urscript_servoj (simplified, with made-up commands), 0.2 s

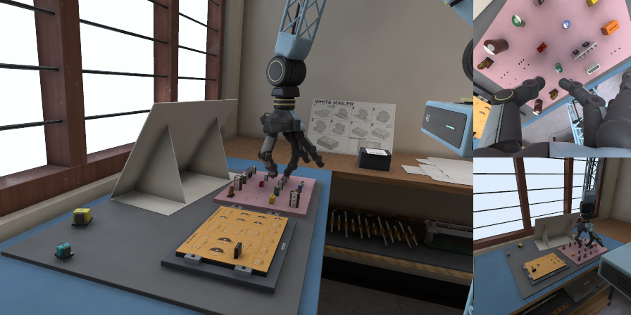R joints -5 36 -14 131 27 18 98, 522 -59 88, -4 1 -100, -65 -76 2, 25, tips 0 -25 175, 30 125 157, 0 23 178, -30 125 157. Torso joints 597. Base. Camera 346 827 330, 33 -92 -23, -94 -35 6
servoj([-0.0863, 0.6249, -0.2423, 2.2827, 0.4640, 0.3222, 1.7162])
rq_move(213)
set_thumb([0.000, -0.025, 0.175])
set_index([0.030, 0.125, 0.157])
set_middle([0.000, 0.023, 0.178])
set_ring([-0.030, 0.125, 0.157])
set_torso([0.597])
set_base([0.000, 0.000, 0.0000])

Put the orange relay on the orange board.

servoj([-0.0646, 0.6666, -0.3604, 2.2343, 0.5566, 0.3845, 1.8770])
rq_move(212)
set_thumb([0.000, -0.026, 0.175])
set_ring([-0.030, 0.125, 0.156])
set_base([0.000, 0.000, 0.0003])
